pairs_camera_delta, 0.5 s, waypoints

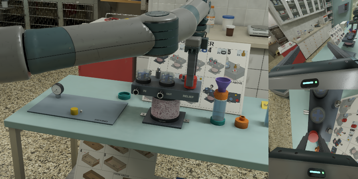R 203 -32 1162, -3 93 37, 31 -34 89, 42. L -521 -379 1265, 80 1 60, 52 48 -70, 128. Base. Camera 575, 3 -93 -37

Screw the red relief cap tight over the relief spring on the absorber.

R: position x=+0 y=-1 z=-1 rotation rx=-2.2 ry=+65.6 rz=+26.2 grip=-8 | L: position x=-1 y=+0 z=+0 rotation rx=+0.1 ry=+0.1 rz=-0.1 | base forward=-1 left=+0 turn_left=+0.0
